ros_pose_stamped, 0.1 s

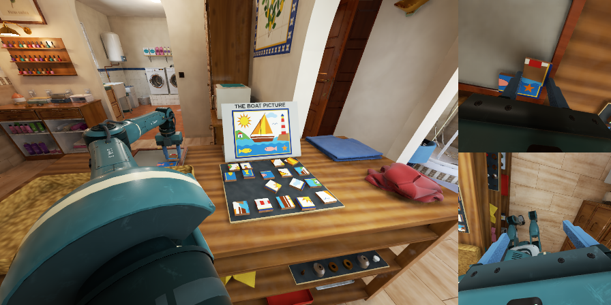R 357 -214 398, 0 0 -100, 0 -100 0, 110. L 200 771 45, 0 0 -100, 89 -45 0, 49. Base. Head 57 30. Camera 79 76 440, 47 73 -50, 84 -55 0
right_pose: {position: {x: 0.3571, y: -0.2144, z: 0.3982}, orientation: {x: -1.000, y: 0.000, z: 0.000, w: 0.000}}
right_gripper: {position: 0.1100}
left_pose: {position: {x: 0.1997, y: 0.7715, z: 0.0454}, orientation: {x: 0.852, y: 0.523, z: 0.000, w: 0.002}}
left_gripper: {position: 0.0492}
base: {forward: 0.0000, left: 0.0000, turn_left: 0.000}
head: {pan: 0.994, tilt: 0.523}

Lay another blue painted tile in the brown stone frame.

left_pose: {position: {x: 0.1997, y: 0.7731, z: 0.0405}, orientation: {x: 0.852, y: 0.523, z: 0.000, w: 0.002}}
left_gripper: {position: 0.0435}
base: {forward: 0.0001, left: 0.0000, turn_left: 0.000}
